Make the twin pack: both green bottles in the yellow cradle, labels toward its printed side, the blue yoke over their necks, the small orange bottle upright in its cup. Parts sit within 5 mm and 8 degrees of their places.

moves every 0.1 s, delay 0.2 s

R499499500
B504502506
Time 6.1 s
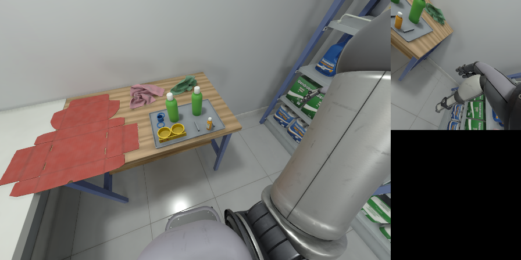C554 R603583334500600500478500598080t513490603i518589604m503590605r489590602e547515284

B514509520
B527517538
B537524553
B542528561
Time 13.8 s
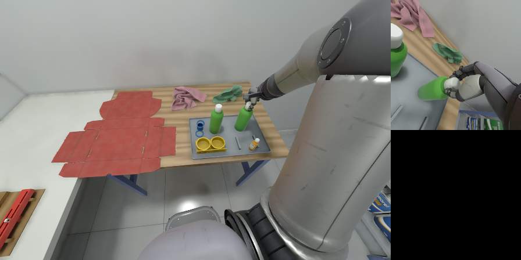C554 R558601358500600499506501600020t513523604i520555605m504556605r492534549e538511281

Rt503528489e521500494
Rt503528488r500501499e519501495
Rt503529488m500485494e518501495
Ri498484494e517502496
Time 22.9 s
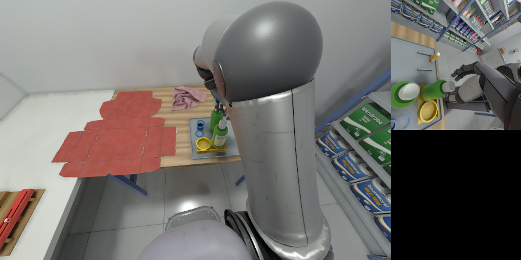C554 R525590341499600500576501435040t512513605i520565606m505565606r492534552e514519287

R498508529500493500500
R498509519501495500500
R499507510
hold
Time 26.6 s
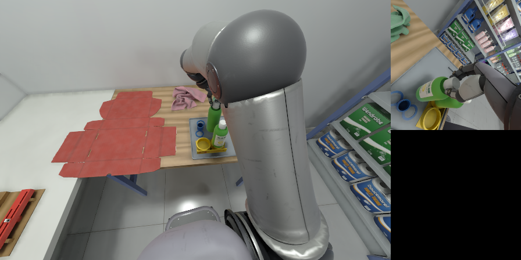C555 R520593352500600500600500499020t512522604i521555605m506555605r492535548e512518285

R493495494500474500500e509487482
R494495494500475500500e511487483
R494495494500475500500e513488484
R493495494500474500500e513488484
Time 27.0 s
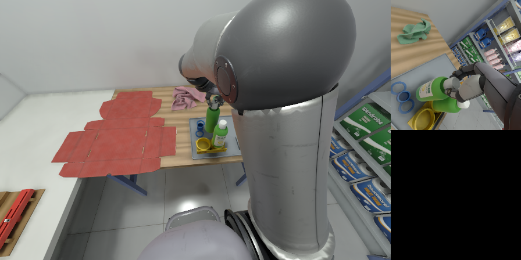C555 R518592350500600500595500531020t512522604i521555605m506555605r492536547e514513277

R493496493500474500500e514489484
R493496493500474500500e514490484
R493496493500474500500e515491485
R493496493500475500500e517491486
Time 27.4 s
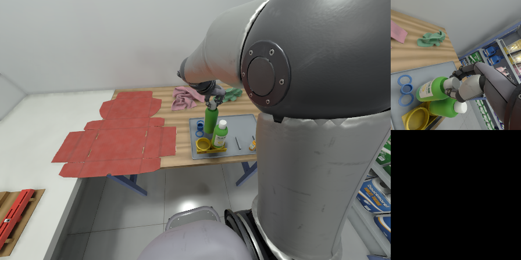C555 R516591349500600500582500557020t512522604i521555605m506555605r492536547e518510272

R493496493500474500500e518492488
R494496493500475500500e520493489
R494496494500474500500e521494490
R494497493500475500500e527495493
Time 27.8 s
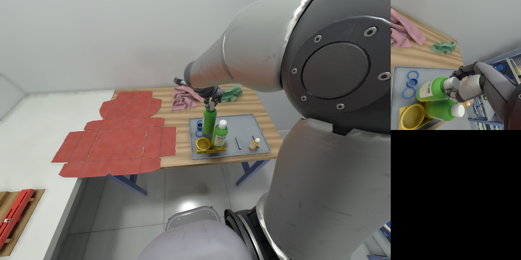C555 R514590347500600500566500575020t512522604i521555605m506555605r492536547e522508269

R493497493500474500500e541497500
R493497493500474501500e554501506
R494496494500474501500e560505510
R494497494501475501500e558509511
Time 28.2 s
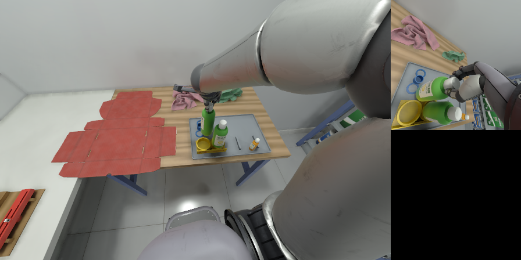C554 R512590345500600499542500591020t512522604i521555605m506555605r492536547e530506267

R494496493501475500500e554512510
R493497492500475500500e549515509
R494497492500474500500e544516507
R494498493500474500500e539517506
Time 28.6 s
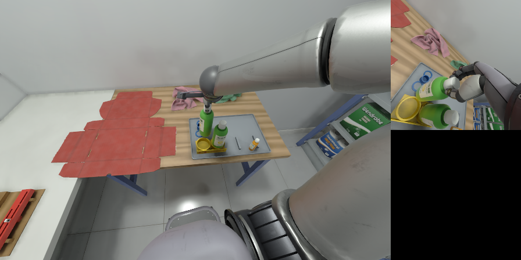C555 R510590343500600500515500599020t512522604i521555605m506555605r492536547e548508270

R494497493500474500500e536517505
R494498493500474500500e539523509
R494498492500474500500e543530513
R494498492500474500500e545538517
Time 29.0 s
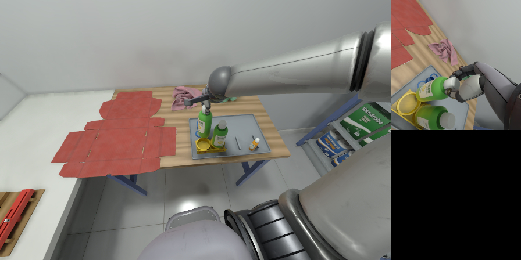C555 R508589341500600500486500599020t512522604i521555605m506555605r492536547e561513271

R495498492500475500500e543543517
R495498492500475500500t504528489i497483494e539545517
R495498492500475500500e534546516
R496498492500474501500e528542514
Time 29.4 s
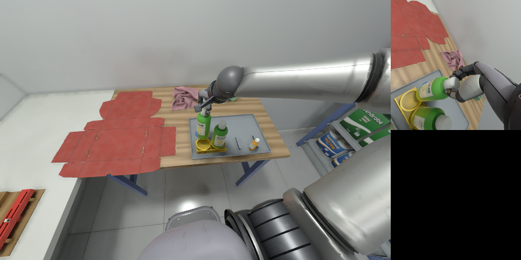C555 R507589339500600499459501591020t512522604i521555605m506555605r492536547e575523276

R497499492500474501500e521535510
R497499492500474500500e515527507
R497499491501474500500e511521504
R498499491501474500500
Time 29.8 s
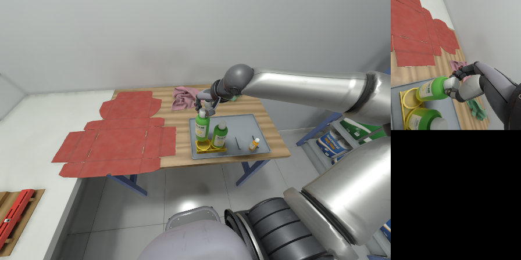C555 R506589337500600499435500576020t513522604i521555605m506555605r492536547e584537280

R499500491500475500500
R500501491500476500500
R501501491500479500500
R502501491500482500500
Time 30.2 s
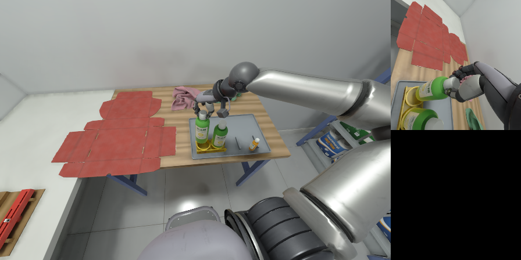C555 R505589334500600500416500555020t513522604i521555605m506555605r492536547e587543282

R504502491500486500500
R505502492500489500500
R505502493500493500500
R503501495500496500500
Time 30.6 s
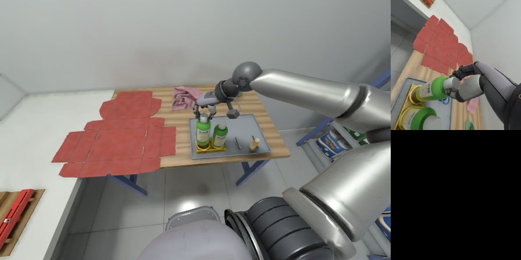C555 R506590332500600500407500538020t513522604i521555605m506555605r492536547e589546282

hold
hold
hold
hold
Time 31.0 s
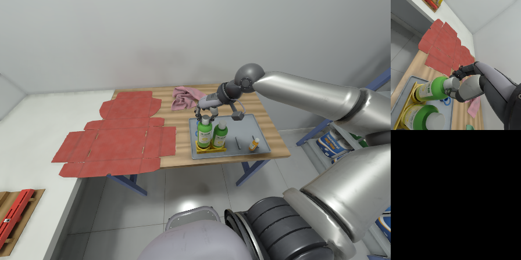C555 R508591330500600500406500533020t513522604i521555605m506555605r492536547e590549282

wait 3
R499500500500499500500
R499502500500497500500
R499504499
R499505499500497500500
R499505499
R499505499
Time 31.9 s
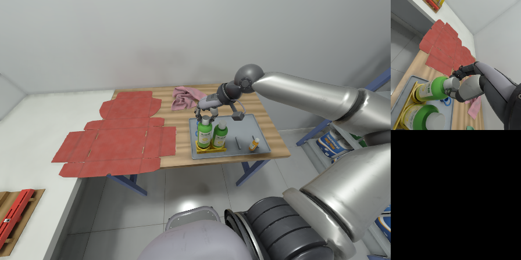C555 R508592330500600499405500531020t513522604i521555605m506555605r492536547e590549282

R499505499
R499505499
R499505499
R499506499
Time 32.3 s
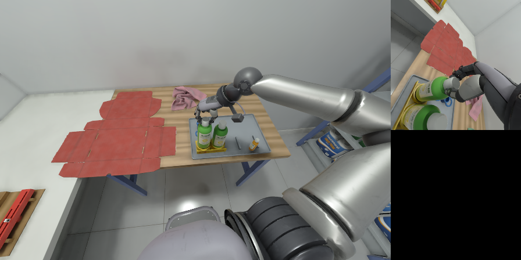C555 R508594330500600499404500530020t513522604i521555605m506555605r492536547e590550282

R499506499
R499505499
R499505499
R499505499
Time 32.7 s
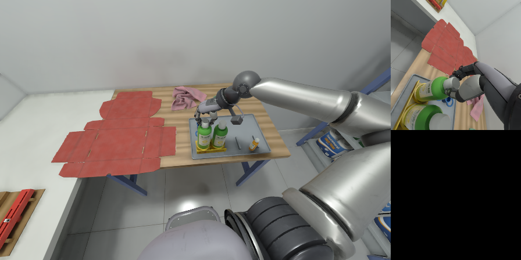C555 R508597330500600499404500530020t513522604i521555605m506555605r492536547e590550283

R499505499i496482493
R499504499
R499503499
R499502499
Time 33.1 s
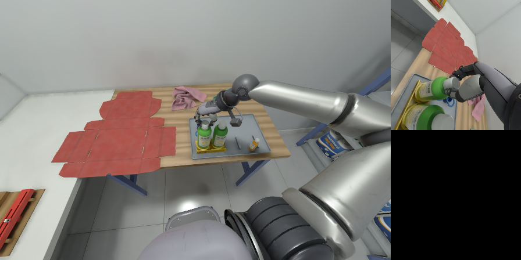C555 R508599330500600499404500530020t513522604i521555605m506555605r492536547e591551283

hold
hold
hold
R500499499t502522492i497487495m499490496
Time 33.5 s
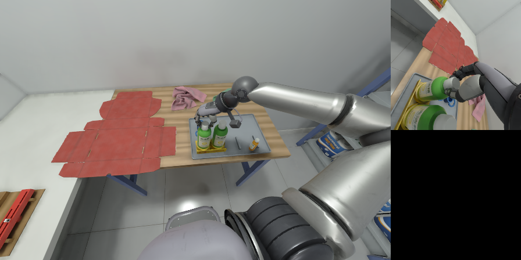C555 R507600330500600499404500530021t513522604i520555605m506555605r492536547e591551283

R500498499t501508498i499495499m500496499
R499492499t500499500i500501500m500501500
R499485500t500498500i501502500m501502500
R498477504500499500500t500498500i500503500m500503500
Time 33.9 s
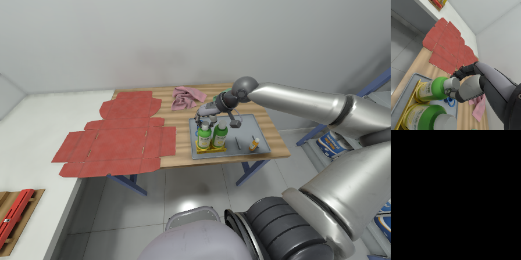C555 R508600330500600499404500530022t513521604i520556606m505555605r492536547e591551283

R498475510500498499500t500497500i500504500m500504500
R497483522500494499500t500492500i500508500m500509500r500499504
R495497533500489499500t500497500i500504500m500504500
R494514543500483500500t500494500i500507500m500508500r500500505
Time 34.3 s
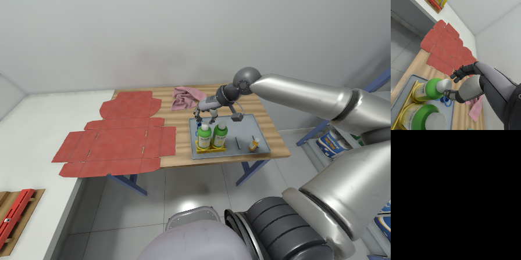C554 R507594332500600499404500528030t513517604i520560606m506559605r492536547e590549283

R494529547500479500500r500499505
R494541545501476500500
R495550540501475501500e469527539
R496556532501474501500r500500501
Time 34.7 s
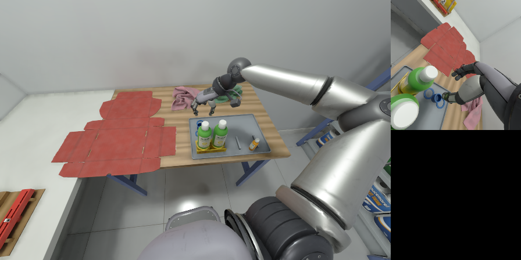C554 R506598345501600499401501511044t513511604i520568606m506568606r492534554e582547292

R497558524501475500500
R497555516501478500500
R498550509501482500500
R498540504501488500500
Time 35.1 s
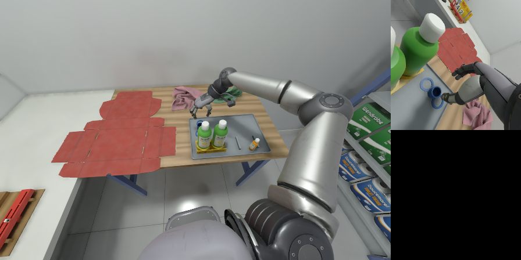C555 R505618356500600499402500480046t513510604i520568606m506569606r492534555e570558306

R499529501501493500500
R499517500
hold
hold
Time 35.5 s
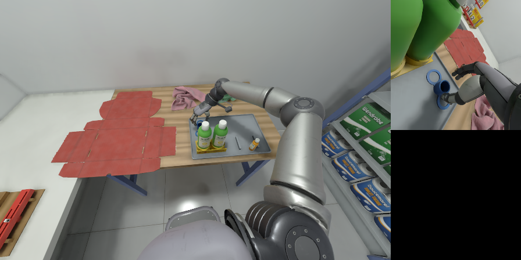C555 R505628358500600500405500470046t513510604i520568606m506569606r492534555e566563309

R500500499
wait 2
R499503499
R499507499
R499513499
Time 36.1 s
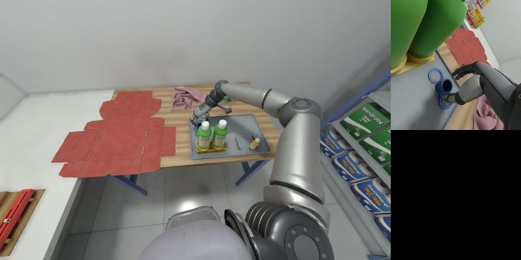C555 R505630358500600500405500469046t513510604i520568606m506569606r492534555e566564309

R499516499t500505500i500496500m500495500
R500516499i500495500
R500513499t500505500i500494500m500494500
R500508499t500504500i500494500m500494500
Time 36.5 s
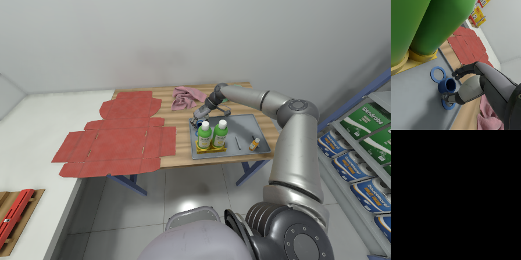C555 R505634358500600500405500469042t513512604i520566606m506566606r492534555e565566310

R499504499t500504500i500494500m500494500
Rt500504500i500494500m500494500
Rt499499500i500493500m500499500
Rt500501500i499498499m500498499
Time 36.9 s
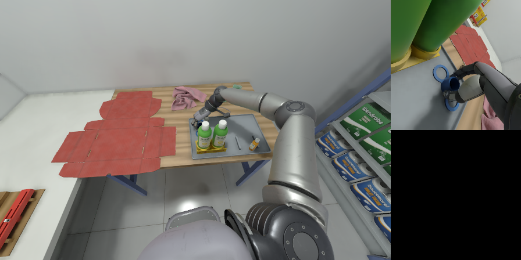C555 R505637358500600500405500469030t513516604i520559606m506560606r492534555e565567310

Rt500508499i499497499m500496499r500500499
Rt501517497i499495498m499493498r500500497
Ri499494498
R499496499t502517496i499492498m499491497
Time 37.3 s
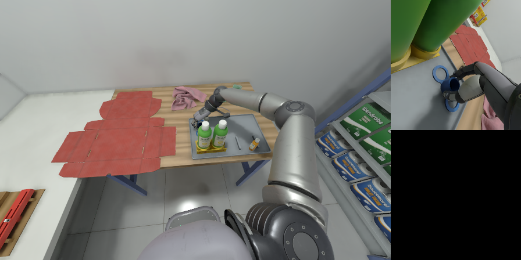C555 R505637358500600500405500469028t513516605i520557605m506558605r492534555e565567310

R499490499i499491498m500491497r500500498
R501481500500501500500r500500498
R503472500500503500500t501517496r500500498
R506465500500508500500m500491497r500500498
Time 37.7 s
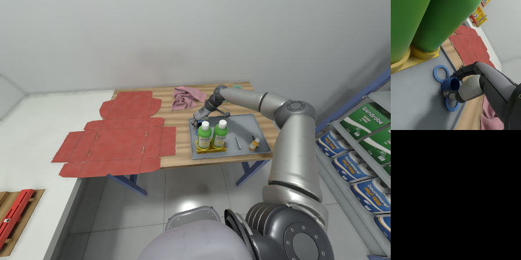C555 R505636358500600500405500469027t513518604i520557605m505558605r492534551e565567310

R507462500500513500500r500500498
R508462500500519500500t501518496r500501498
R507463499500523500500e523483482
R507464498500525501500
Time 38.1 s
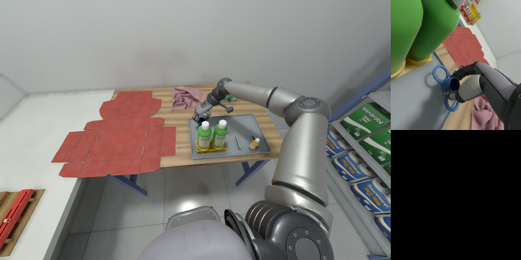C555 R507625358500600500402500478027t513518605i520557605m505558605r492534549e568562308

R507464496500526501500r500501499
R507464494500526500500
R507464493500526500500
R507465491500526500500
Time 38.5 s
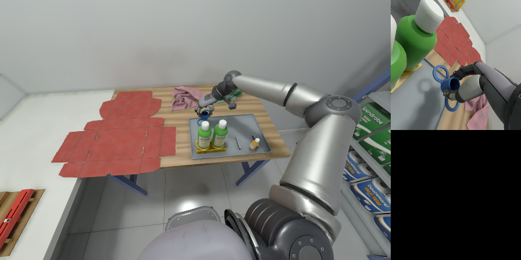C555 R510613357500600500400500509027t513518605i520557605m505558605r492536547e577555300

R507465489500526500500
R507466487500526500500
R506467484500526500500
R506469481499526500500
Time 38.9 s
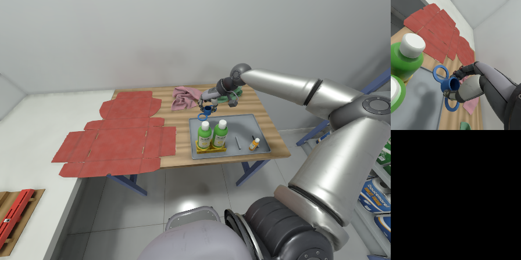C555 R512603355500600500406500534027t513518605i520557605m505558605r492536547e581550294

R505471478499526500500e514486473
R505473476500526500500
R504476473500526500500e515495475
R504480471500525501500e515502478
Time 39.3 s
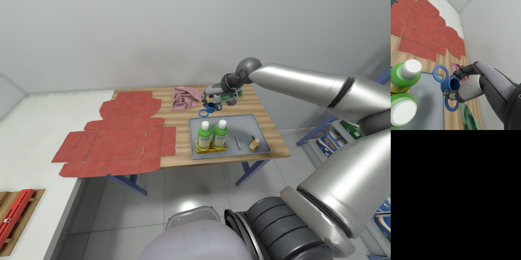C555 R514592348500600500421500562027t513518605i520557605m505558605r492536547e586543284

R503486471500524501500e515509483
R502491471500521500500e514513487
R501496471500517500500e512516491
R500501474500513500500e511517494
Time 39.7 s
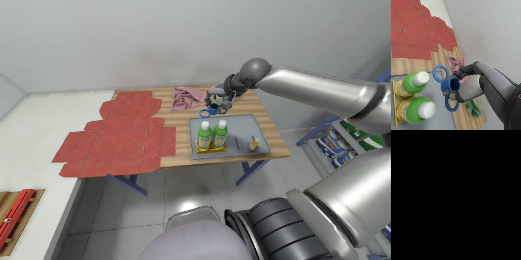C554 R516587340500600500438500578027t513518605i520557605m505558605r492536547e590543278

R500505479e509517497
R499507485e506513499
R499505492499502500500
hold
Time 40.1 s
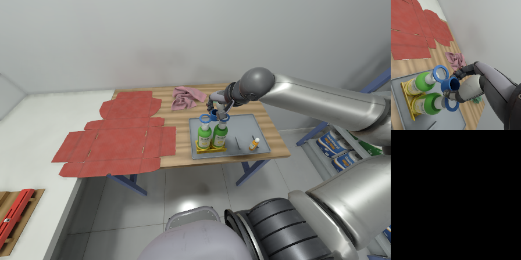C554 R516588333500600501449499586027t513518605i520557605m505558605r492536547e594548276

hold
hold
hold
hold
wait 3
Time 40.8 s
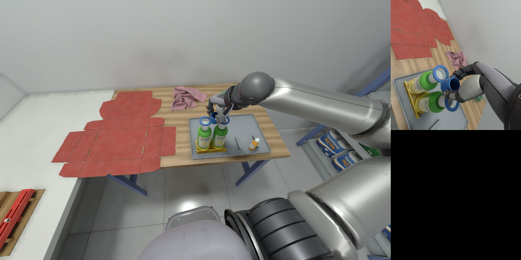C554 R516589331500600500450500587027t513518605i520557605m505558605r492536547e594550276

R499501500
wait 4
R499500499
R499502499500500499500
R499504499e500505503
R499506499501500498500e500506504
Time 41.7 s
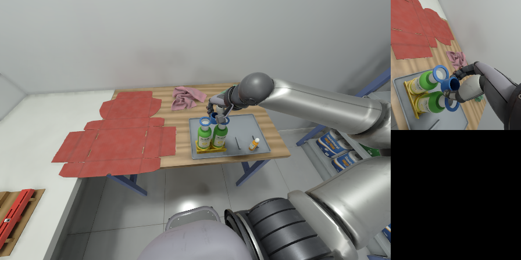C554 R516589331500600500450500587027t513518605i520557605m505558605r492536547e594550276

R499506499e501509504
R499506499e501508503
R499506499e501507502
R499507500e501507502
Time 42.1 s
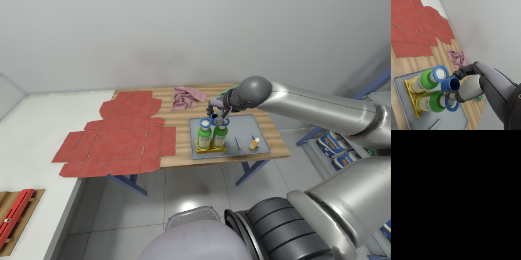C554 R516591331501600500450500587027t513518605i520557605m505558605r492536547e594552277

R499507500e501507502
R499507500
R499507499
R499507499
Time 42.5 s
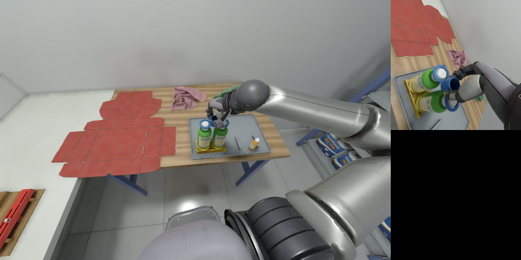C554 R516594331501600501450500587027t513518605i520557605m505558605r492536547e595554278

R499507499
R499507500
R499507500t500518495
R499507500
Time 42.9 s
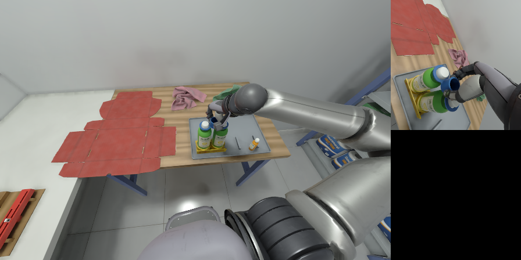C554 R516596331501600501450500587027t513518605i520557605m505558605r492536547e595555278

R499507500
R499506499
R499506499
R499505499
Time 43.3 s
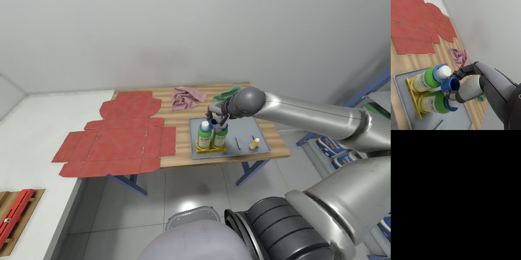C554 R516598331501600501450500587027t512518604i520556605m505558606r492536547e595556278

hold
R499502500
hold
hold
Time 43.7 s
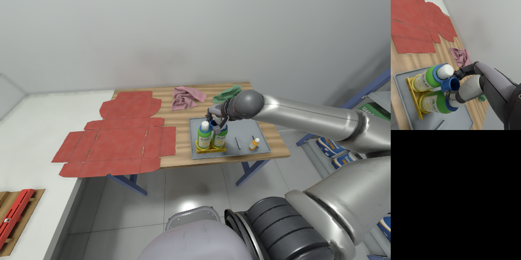C554 R516600331501600501450500587027t512518604i520556605m505558606r492536547e595556278

Rt501514497i499494498m500492497
R499498500t500505499i500498499m500497499
R499493500t500499500i500501500m500501500
R499486500t500498500i500502500m500502500
R501476500t500497500i500503500m500503500
R504468499t500496500i500504500m500504500
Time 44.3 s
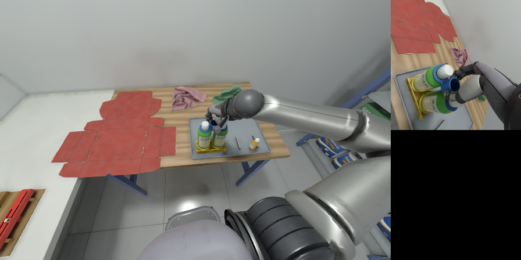C554 R516599331501600500450500587030t512516604i520558605m506559606r492536547e595556278

R513468498t500494500i500509500m500508500r500499504
R523474497t501500500i500505500m500503500e511521488
R537488496r500499505
R548502495499499500500r500499504
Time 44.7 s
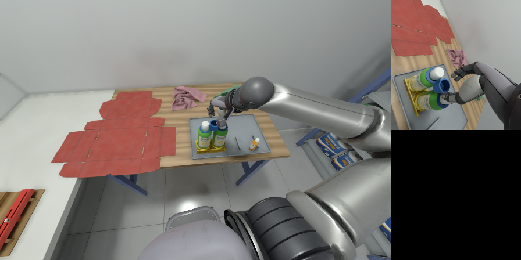C554 R518590331501600501450500587041t512511604i520564605m506565606r492535549e596555277

R557515495r500499504
R560524494
R560532494499499500500
R559537494
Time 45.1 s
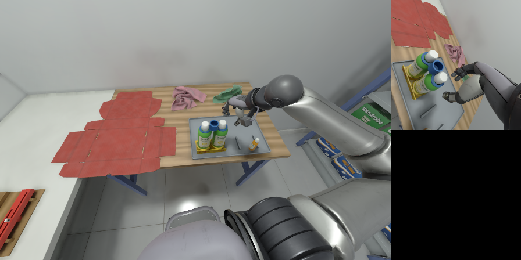C554 R533591329501600500450500586039t513514604i520565605m506565606r492534554e601570269

R557540494
R553540495
R546538495500499499500
R537534496
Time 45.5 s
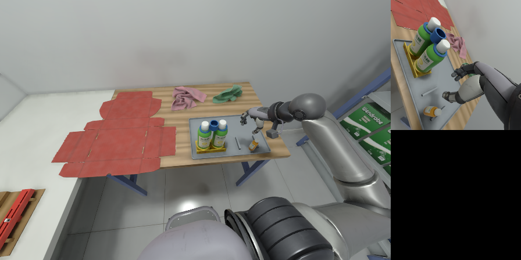C554 R552602328500600500449500586038t513514604i520565605m506565606r492534555e601592256

R527528497
R517521498
R509513499
hold
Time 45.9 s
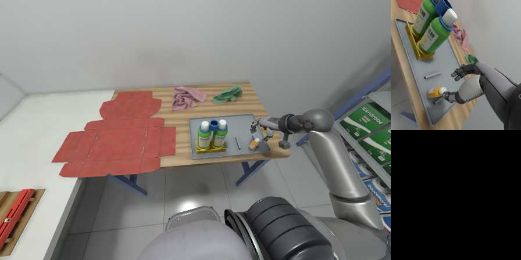C554 R564613326500600500448500585038t513514604i520565605m506565606r492534555e598602246

hold
hold
hold
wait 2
R498499501
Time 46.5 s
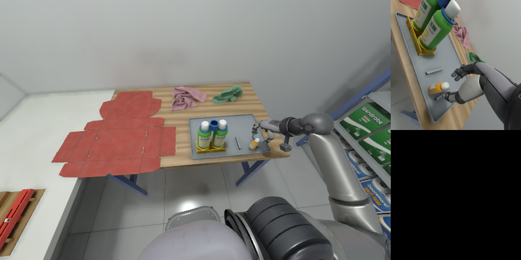C554 R566615326501600500448500586038t513514604i520565605m506565606r492534555e597604243

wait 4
R499504500
R499509500500500501500e497506498
R499518500e495509494
R499525500e494510492
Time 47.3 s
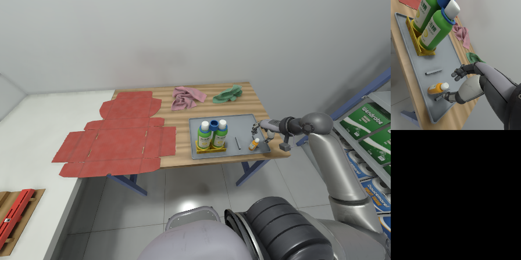C554 R566615326501600500448500586038t513514604i520565605m506565606r492534555e598604244

R499529500e494509490
R500529500t500504500i499496500m500495500e495507490
R499525500t500505500i499495500m500494500e495506492
R499519500i500495500m500494500e496505494
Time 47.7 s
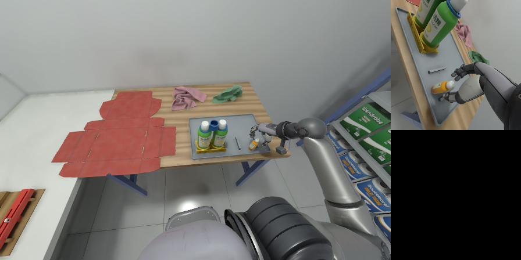C554 R566622326500600500448500586038t513514604i520565605m506565606r492534555e596606241

R499512500t500504500i500495500m500494500
Rt500504500i500495500m500494500
Rt500504500i500495500m500494499
Rt500504500i500495500m500494499
